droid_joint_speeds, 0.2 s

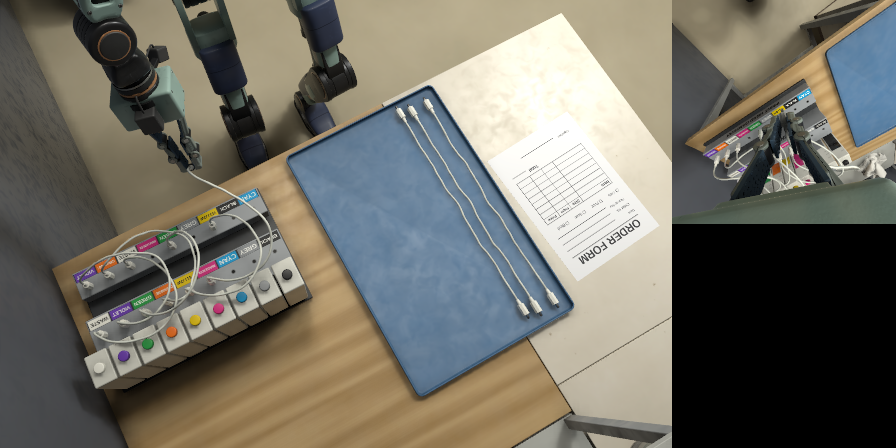R joints 63 29 15 126 32 18 -63, 369 -277 183, 33 5 -94, 26 95 14, 12. Torso joints 390. Base. Camera 827 -225 1160, -23 12 -96, 45 89 0

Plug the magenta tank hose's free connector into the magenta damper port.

[1.36, 0.60, 1.02, -0.05, 0.25, -0.58, -1.33, 1.00, 0.000, 0.000, 0.000, 0.00]
